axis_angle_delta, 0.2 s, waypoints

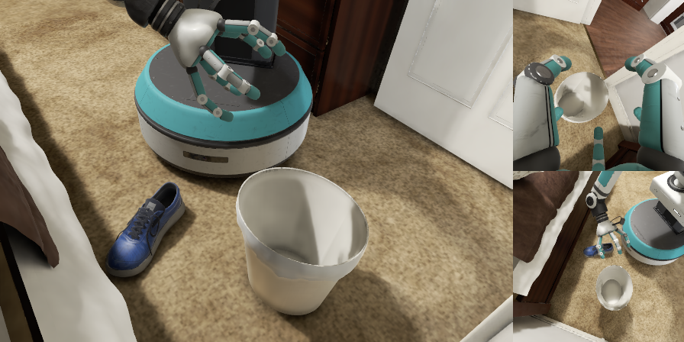R 549 153 554, 3 84 -55, 95 -18 -24, 131, tips 0 -74 147, 69 -23 147, 43 59 147, -43 59 147, -69 -23 147. Camera 1118 222 893, -71 -6 -70, -14 99 6

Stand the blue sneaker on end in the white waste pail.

position: -1.6 -2.6 -4.4; rotation: -0.86 0.02 0.52 9.7; gripper: 12.2; thumb: 0.0 0.5 0.0; index: -0.4 0.1 0.0; middle: -0.2 -0.3 0.0; ring: 0.2 -0.3 0.0; little: 0.4 0.1 0.0
